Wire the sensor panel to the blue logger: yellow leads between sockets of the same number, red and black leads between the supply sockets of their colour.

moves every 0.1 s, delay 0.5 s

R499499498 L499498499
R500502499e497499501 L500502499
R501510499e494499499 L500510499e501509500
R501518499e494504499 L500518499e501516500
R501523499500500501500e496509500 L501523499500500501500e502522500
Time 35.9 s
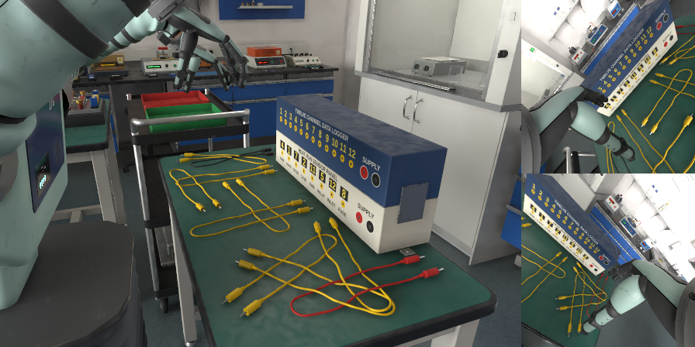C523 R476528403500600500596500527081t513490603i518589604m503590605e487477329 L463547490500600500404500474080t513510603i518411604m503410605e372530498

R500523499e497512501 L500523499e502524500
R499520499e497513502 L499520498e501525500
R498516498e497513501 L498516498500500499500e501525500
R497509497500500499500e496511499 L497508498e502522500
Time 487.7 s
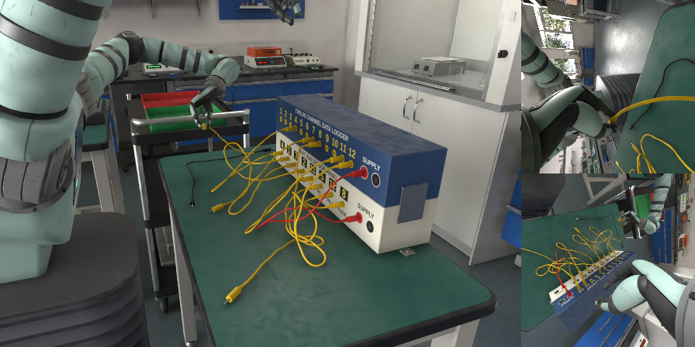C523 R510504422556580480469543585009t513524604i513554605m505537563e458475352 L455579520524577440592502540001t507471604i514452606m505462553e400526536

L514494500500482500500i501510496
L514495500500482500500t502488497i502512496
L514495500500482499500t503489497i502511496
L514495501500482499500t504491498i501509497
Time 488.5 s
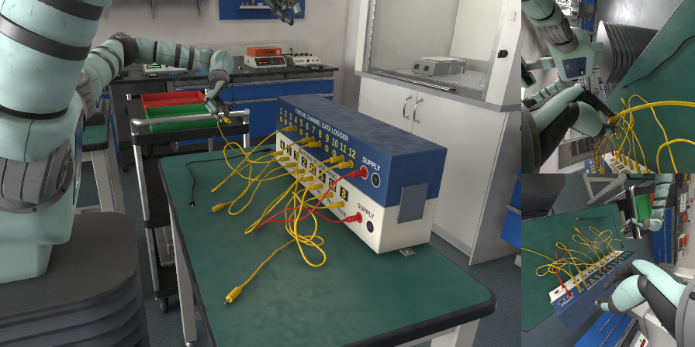C523 R510504422556580480469543585009t513524604i513554605m505537563e458475352 L470575522551577462556503582001t505471604i514452606m505462553e395527537

L514496500500482499500t503486495i502514494
L514496500500482499500t503484495i503516494
L515497500500482500500t504483494i503517493
L516499500500482500500t505482494i503517493
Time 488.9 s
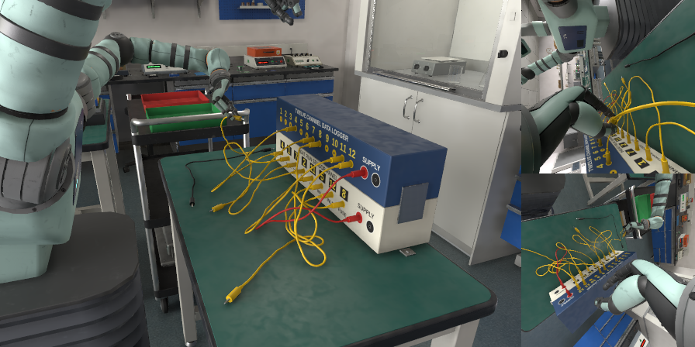C523 R510504422556580480469543585009t513524604i513554605m505537563e458475352 L477574524560577477531504595001t506471604i513452606m505462553e391527538

L516501499500482500500i500514494
L517502499500482499500t513487497i500513494
L517503499500484499500
L516503500500488500500
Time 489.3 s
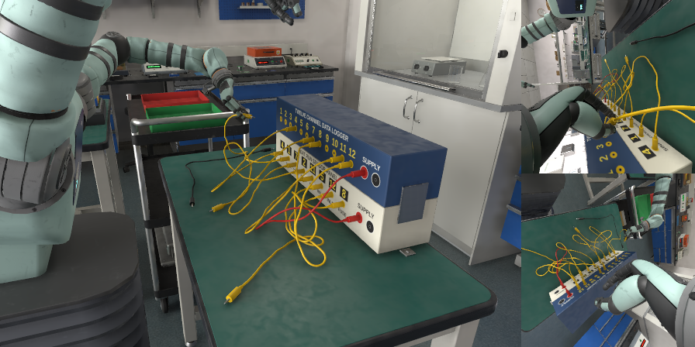C523 R510504422556580480469543585009t513524604i513554605m505537563e458475352 L484573525564577495504504600000t503470603i515454606m505462553e389527538

L514503501500492500500t515486496i502513494
L510502502500495499500t515489498i501509496
L505501501t515494500i500504498
L502499499
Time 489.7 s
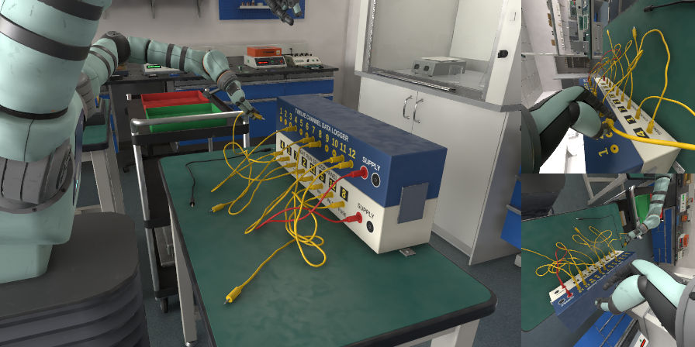C523 R510504422556580480469543585009t513524604i513554605m505537563e458475352 L492575525563577512477505597000t498466601i514458604m505462553e389526537

L500498499500500500500i501506498
Lt508491498i501509497
Lt504490498
L499498498
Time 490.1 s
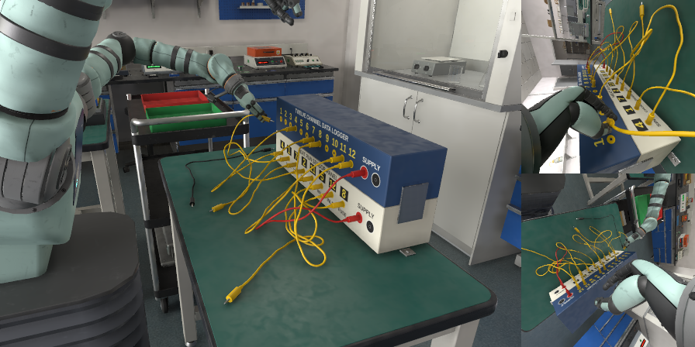C523 R510504422556580480469543585009t513524604i513554605m505537563e458475352 L497576527562576518466505594000t499467602i515457605m505462553e393526537

hold
hold
L501498499500498501500e505495498
L504499499500495501500e507495498
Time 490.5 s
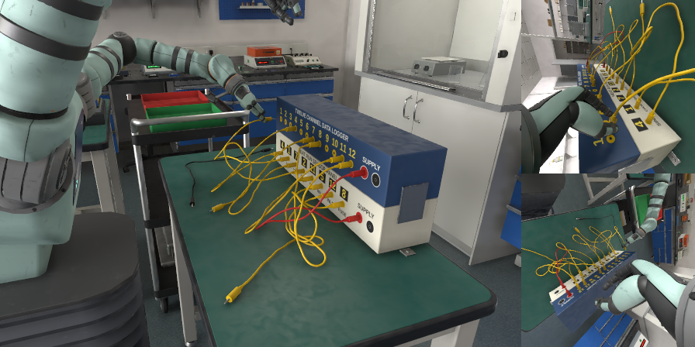C523 R510504422556580480469543585009t513524604i513554605m505537563e458475352 L498577527562576518466505594002t508472605i514452606m505462553e394527537

L507499500500493501500
L509500501499493502500
L509499501499495502500
L507498501500497501500
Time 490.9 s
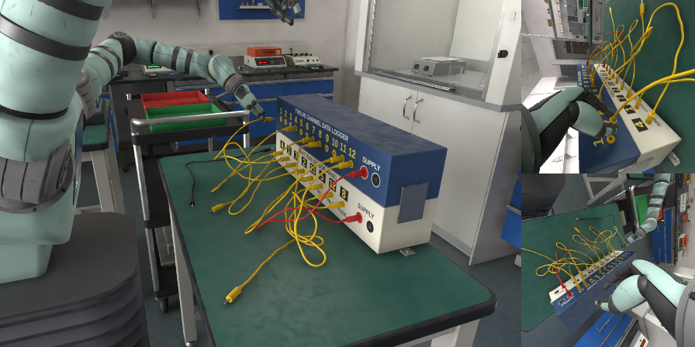C523 R510504422556580480469543585009t513524604i513554605m505537563e458475352 L498577527562577518466505594002t507472605i514453606m505462553e394527537

L504498500
L503498500
hold
Lt502488496i502511496
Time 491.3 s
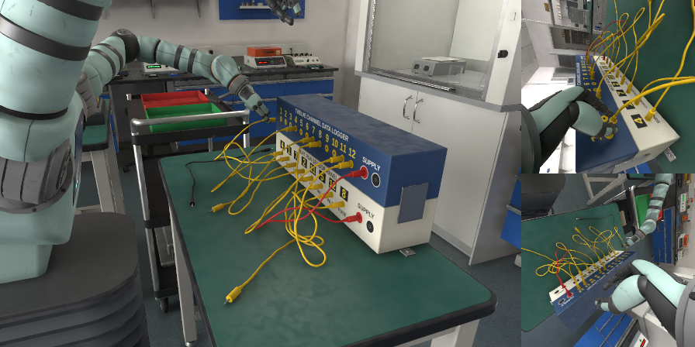C523 R510504422556580480469543585009t513524604i513554605m505537563e458475352 L501577528558578523457505590002t507472605i514453606m505462553e397525536

Lt501486496i502512496
Lt501485495i502514495
Lt500483495i501515494
Lt500482494i501517493
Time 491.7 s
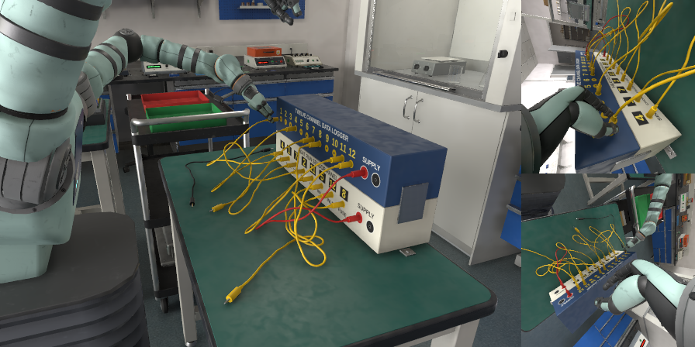C523 R510504422556580480469543585009t513524604i513554605m505537563e458475352 L503577528557579524455505589002t508473605i514453606m505462553e399525536

Lt501481493i503518492
Lt502480493
Lt502482493i498512494
Li500513494
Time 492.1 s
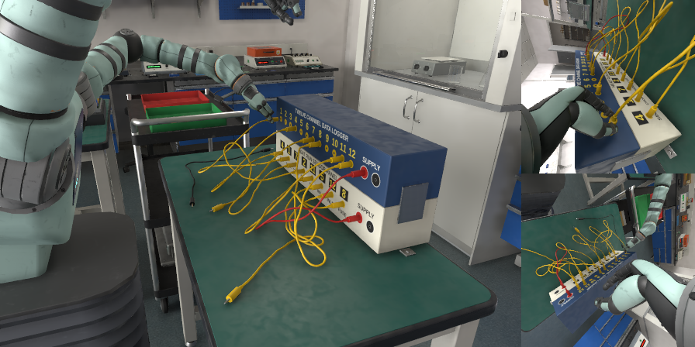C523 R510504422556580480469543585009t513524604i513554605m505537563e458475352 L503577528557579524455505589001t507472605i515454606m505462553e399525536

hold
L502499498
L504499499t512485496i496511494
L506500499
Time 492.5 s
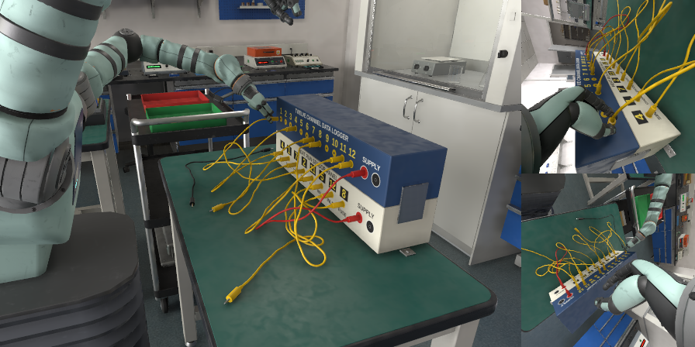C523 R510504422556580480469543585009t513524604i513554605m505537563e458475352 L503577529557579524455505589000t503471604i516456605m505462553e399525536

L508500500
L509499502
L508497503
Li501511495
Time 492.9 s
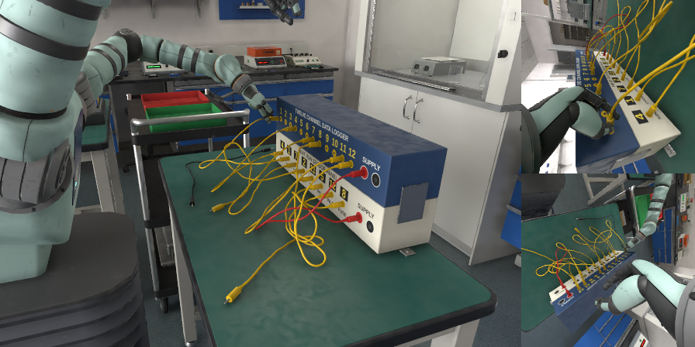C523 R510504422556580480469543585009t513524604i513554605m505537563e458475352 L503577529557579524455505589000t502467602i521460604m505462553e399525536

hold
hold
hold
hold
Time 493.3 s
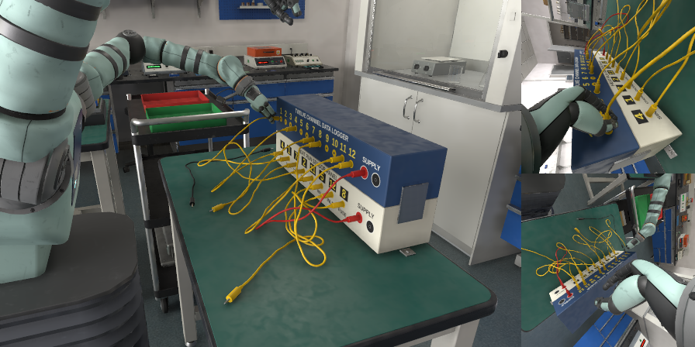C523 R510504422556580480469543585009t513524604i513554605m505537563e458475352 L505578529556579524455505589000t512466604i516460603m505462553e402525536

L498494498t501493498i501506498
L496494497t500499500i500500501
Lt500501500i500499500
L497494498t500501500i500500499
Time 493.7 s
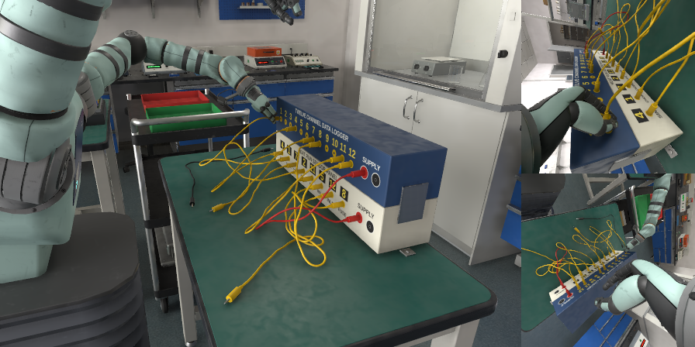C523 R510504422556580480469543585009t513524604i513554605m505537563e458475352 L506579529556579524455505589000t511466604i514459604m505462553e402526536

Lt500502499i500500498
Lt500502499i500499499
L497497497500500499500t501509500i499491500m500500502
L495497497501500498500t501510500i499489500m500501506
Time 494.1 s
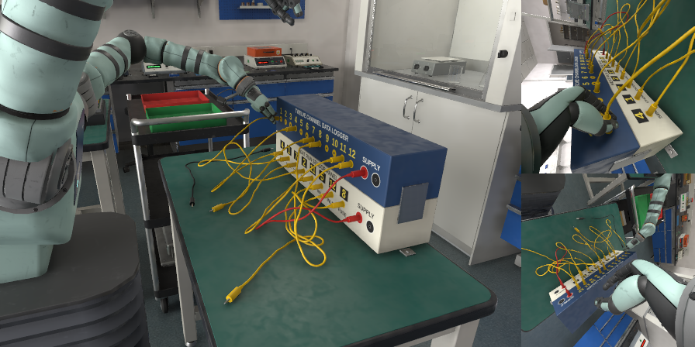C523 R511504422556580479469543585009t513524604i513554605m505537563e458475352 L505578529557579524455505589000t511468604i514456606m505462553e401525536

L493497497501500498500i498488500m500500505
L493498497501500497500t500502500i499495500m500500502
L494499497501500497500i500499501m500501503
L495499497501500498500i500502501m500501503
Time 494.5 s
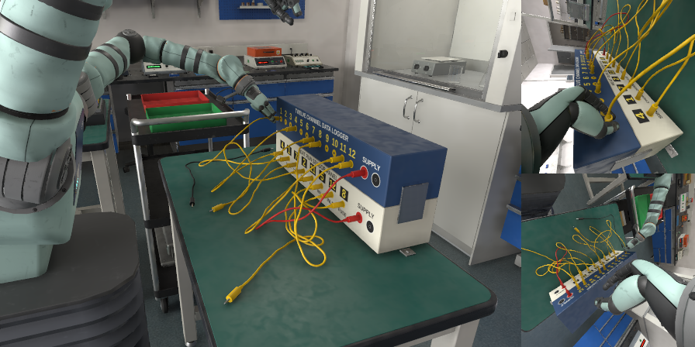C523 R510504422556580480469543585009t513524604i513554605m505537563e458475352 L505578529557579524455505589000t511471604i514453605m505462553e401525536

Lm500501503
Lm500500502
hold
Lt501499500m500499501
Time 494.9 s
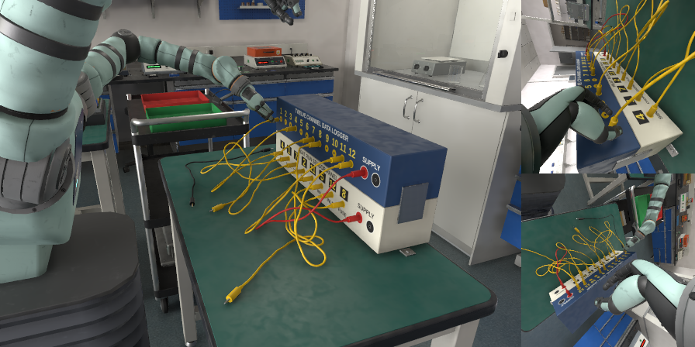C523 R510504422556580480469543585009t513524604i513554605m505537563e458475352 L502577528560576525455506589014t512479604i512442605m505463558e397525536

Lt500498501i500504500m500499501
Lt501496501i501507500
Lt500496500
Lt500494500i501507500
Lt500494500i501507500
Lt500495500
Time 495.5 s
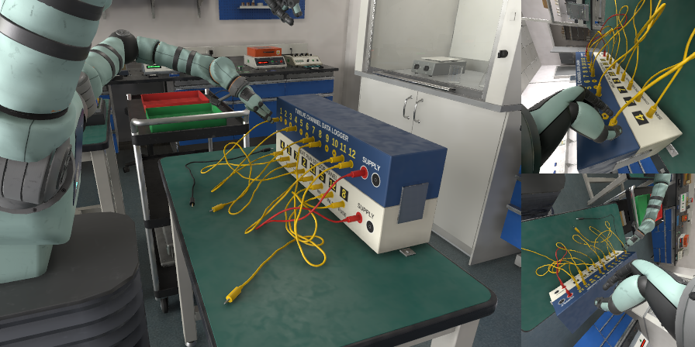C523 R510504422556580480469543585009t513524604i513554605m505537563e458475352 L501577528561575526455506589011t512478604i513444606m506464562e396525537

Lt500498499
Lt501494498i501508497m500500499
Lt501490496i501511495m500500497
Lt501488496i501512495
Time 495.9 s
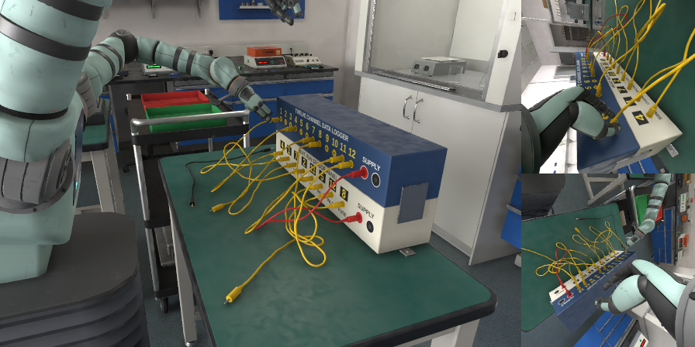C523 R510504422556580480469543585009t513524604i513554605m505537563e458475352 L501577528561575526455506589003t513473605i513451606m506463562e396525537

Li502511495m500500497
Lt502490497i502509497m500500497
Lt502489497i502510496
Lt502493498i501507498m500500497
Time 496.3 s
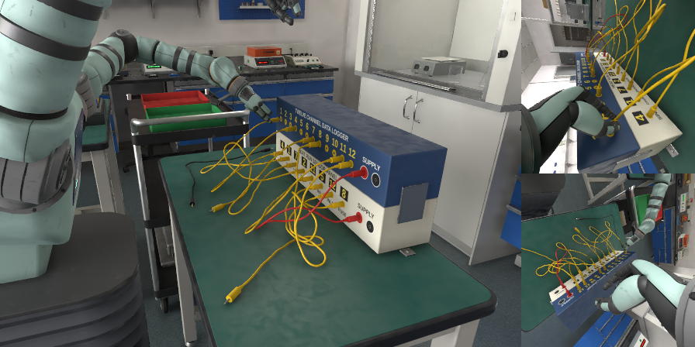C523 R510504422556580480469543585009t513524604i513554605m505537563e458475352 L501577528561575526455506589000t513471605i514454606m506463562e396525537

Lt501495499i500505499
Li500505498
Lt501494499i501507498
Lt501492498i501508497
Lt501490497i501509497m500500499
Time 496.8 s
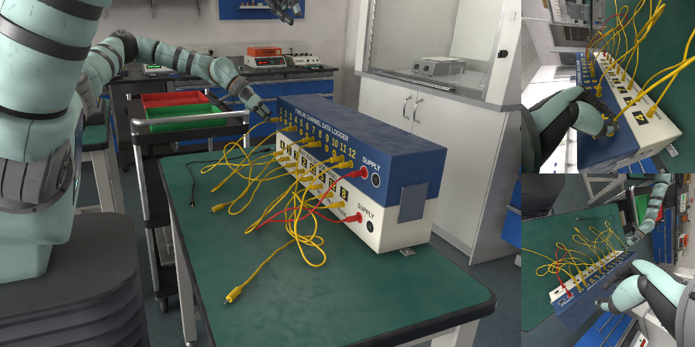C523 R510504422556580480469543585009t513524604i513554605m505537563e458475352 L501577528561575526455506589000t512470604i515456605m506463557e396525537

L501497500499499503500t501489497i501510496m500499498
L503496500498499505500t502488496i502511496
L505496501499500505500t502487496i502512495
L506497502499500503500m500500499
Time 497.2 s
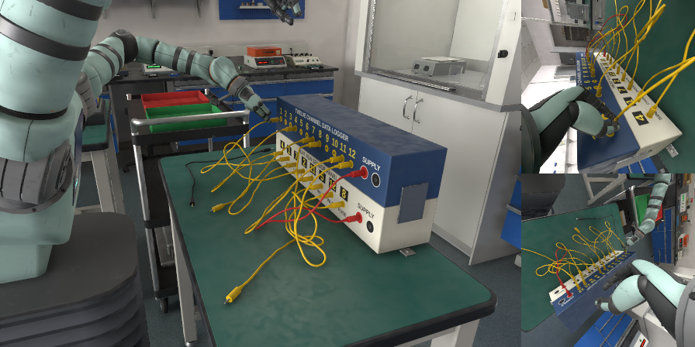C523 R510504422556580480469543585009t513524604i513554605m505537563e458475352 L501577528561575526455506589000t512471605i514456606m506463555e396525537

L507498502
L508499503
L509500504
L510501505
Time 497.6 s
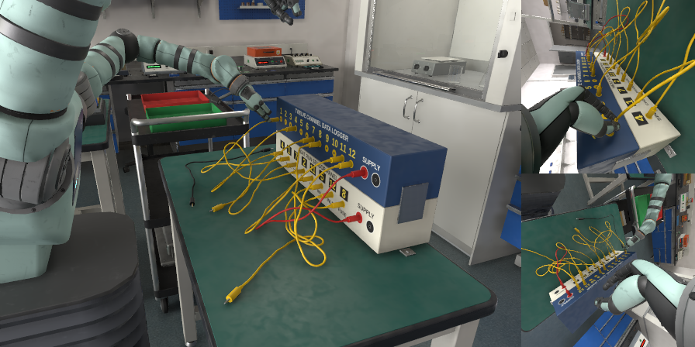C523 R510504422556580480469543585009t513524604i513554605m505537563e458475352 L502577528558578525454506589000t512471605i514457605m506462554e397524536

hold
L507501505501499500500
hold
hold
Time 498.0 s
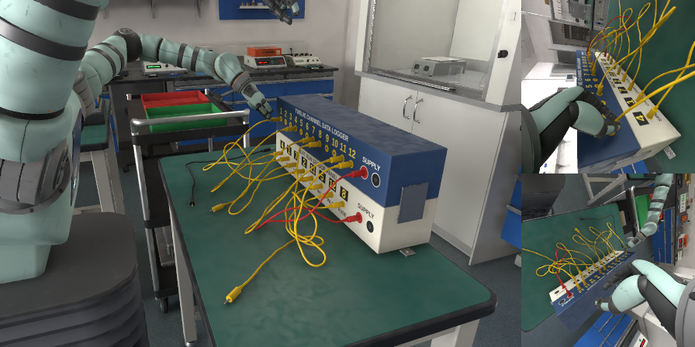C523 R509503421556580480469543585009t513524604i513554605m505537563e458475352 L503576528555580524455505589000t513472605i514458605m506462553e400524536

hold
hold
L503501504
L500501503
